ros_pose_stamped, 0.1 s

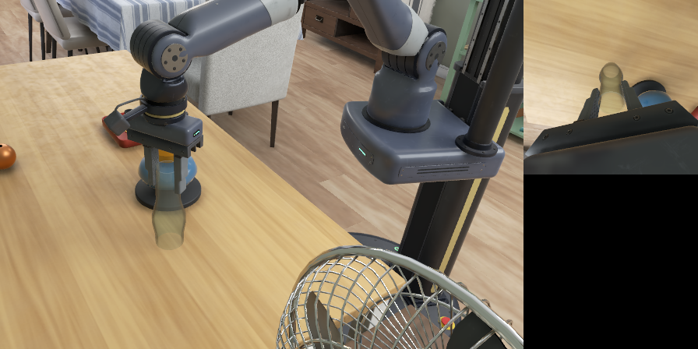R 621 266 897, 0 0 -100, 80 -60 0, 40. Base. Camera 647 926 1346, -23 -81 -55, -97 22 8
pose: {position: {x: 0.6215, y: 0.2664, z: 0.8967}, orientation: {x: -0.895, y: -0.447, z: 0.002, w: 0.001}}
gripper: {position: 0.0403}
base: {forward: 0.0000, left: 0.0000, turn_left: 0.000}

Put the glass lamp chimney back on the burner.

pose: {position: {x: 0.6211, y: 0.2648, z: 0.9296}, orientation: {x: -0.894, y: -0.447, z: 0.001, w: 0.001}}
gripper: {position: 0.0355}
